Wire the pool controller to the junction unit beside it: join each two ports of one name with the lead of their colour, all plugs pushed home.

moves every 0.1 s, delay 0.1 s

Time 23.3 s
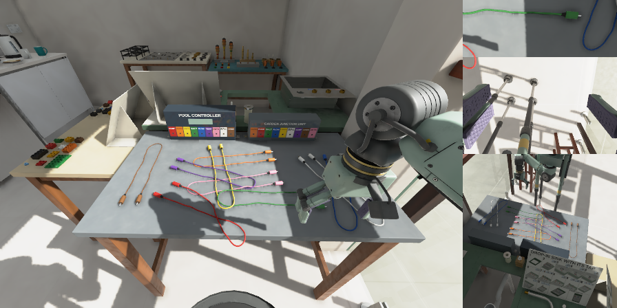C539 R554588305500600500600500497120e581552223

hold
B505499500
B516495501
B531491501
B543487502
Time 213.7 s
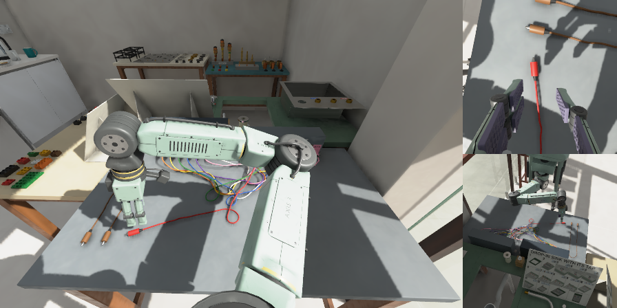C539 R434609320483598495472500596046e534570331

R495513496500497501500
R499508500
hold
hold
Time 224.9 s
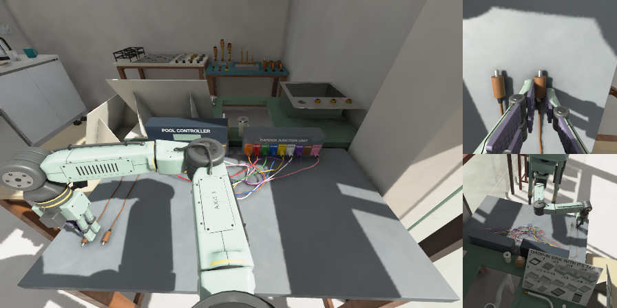C539 R395626316500600497400500496014e483576336

hold
hold
R500491499
R501479499500502500500
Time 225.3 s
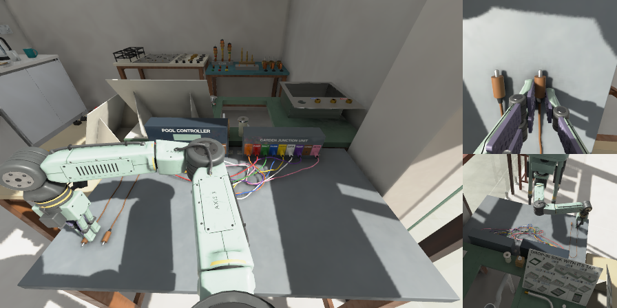C539 R395626316500600497400500496013e483576336

R503462498500511500500
R508450498500521500500e507462496
R524454505500530500500e528453496
R542465512499537500500e547466498
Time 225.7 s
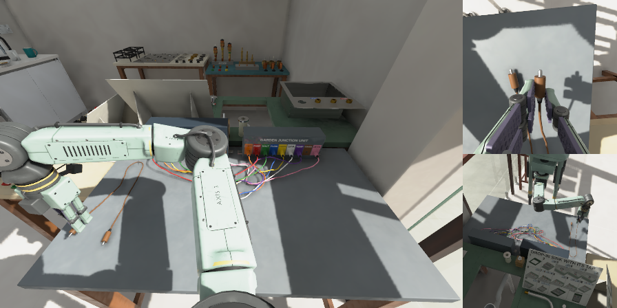C539 R397611315499600497401500512013e484567335

R554482517499540500500e560484499
R558495520499541499500e563491496
R560500521499541499500e566493491
R560502521500540499500e564495486
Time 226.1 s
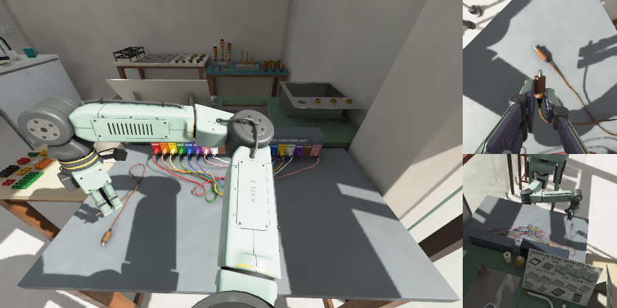C539 R421601323497600498430499571013e508557334

R562502521500541499500e564497481
R561501521499541499500e561496476
R560501521499541499500e557495471
R559502521500540499500e553494467
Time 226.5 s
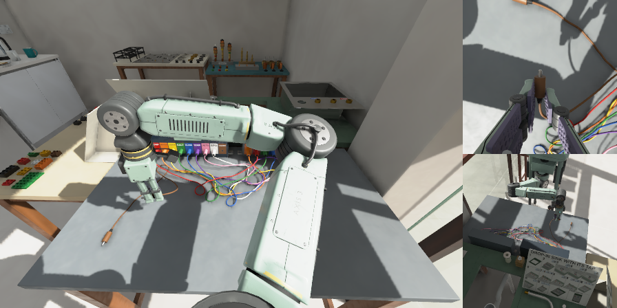C539 R448602332496600499485500599013e536555326

R560502521500540499500e549499466
R561501521500541500500e545506466
R561501521500541500500e540506465
R560501521500541499500e534498463
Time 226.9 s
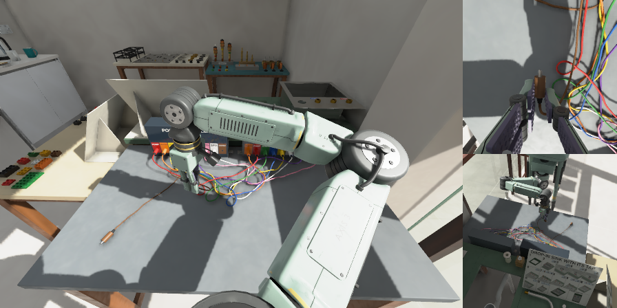C539 R475602341496600501545501589013e558555311

R560501521500541499500e528495463
R559501520500540499500e524496465
R560501521500540499500e519496469
R560501521500540499500e515495472
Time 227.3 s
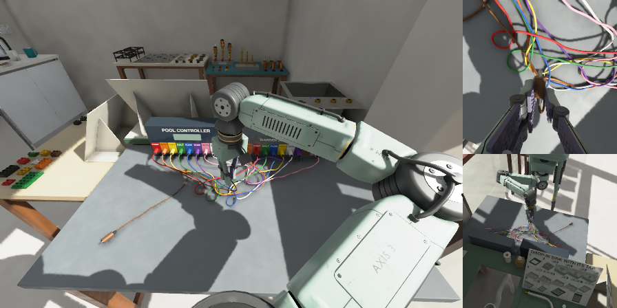C539 R501603350498600503589501546013e572555295

R559501520500535499500e512496475
R560501521500529499500e510499479
R560501521500517500500e508503485
R558501521501505499500e507507490
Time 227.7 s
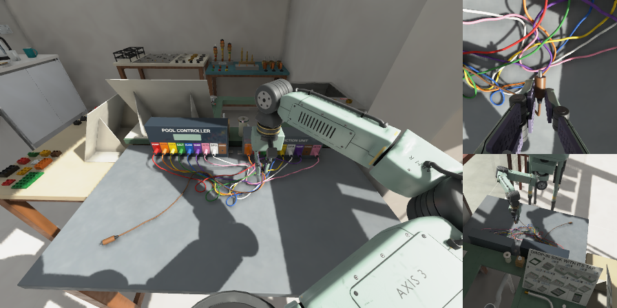C539 R525603358500600503600500501013e578554284

R559502521501500499500e505507494
R559502522e502501496
R557503524e499501503
R555504527e497506511
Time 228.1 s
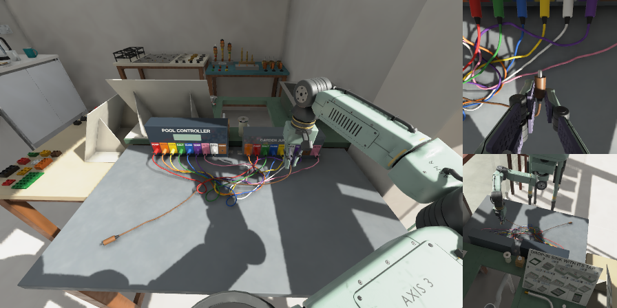C539 R554604368499600503600501496013e580556280

R554509531e494510520
R550513534e490511526
R535521532e489514528
R520528528e490516525
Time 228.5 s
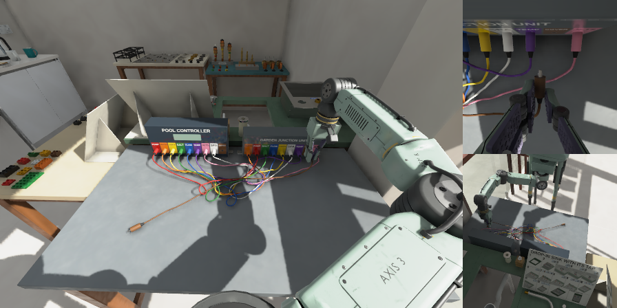C539 R577608381499600503600501496013e577560288

R508525521
R501517512
R498509506
hold
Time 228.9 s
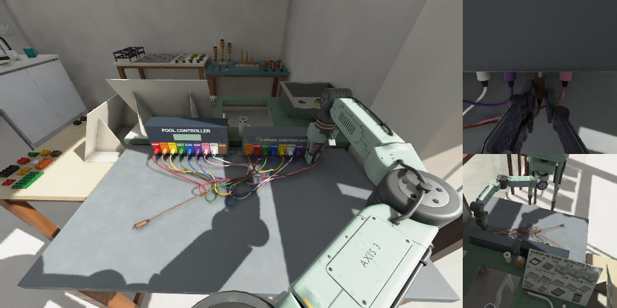C539 R581618388500600503600500497013e574566296

hold
hold
R500499504
R500499507
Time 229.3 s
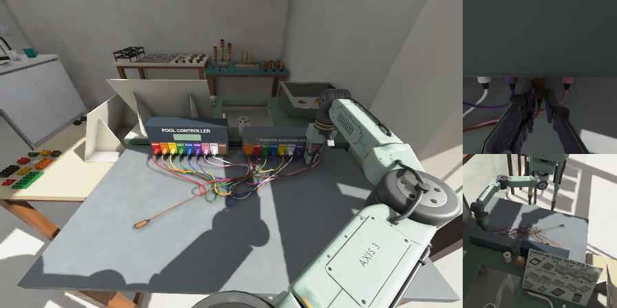C539 R581618388500600504600500497013e574566296

R500500509
R500500509
R500500509501500499500
R500500511
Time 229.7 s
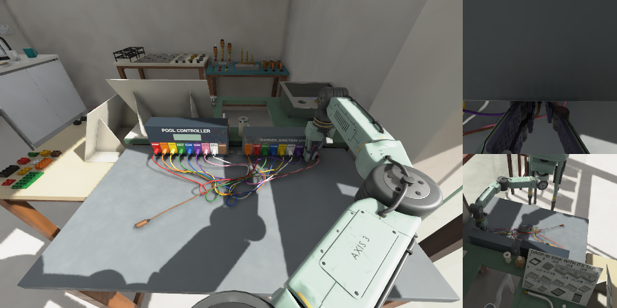C539 R581618392500600503600500497013e571566300

R500500511502500500500
R500500509
hold
hold
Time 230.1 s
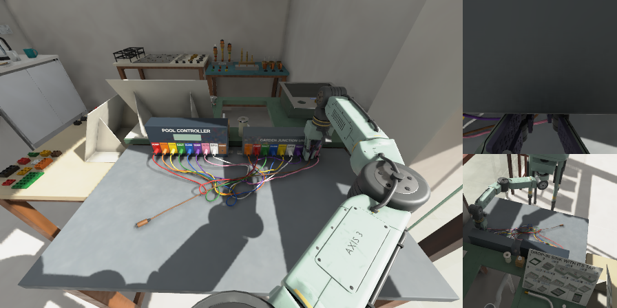C539 R581618394500600503600500498013e569567303

hold
R500500504501500500500
R500500501500500500514
R500500500
hold
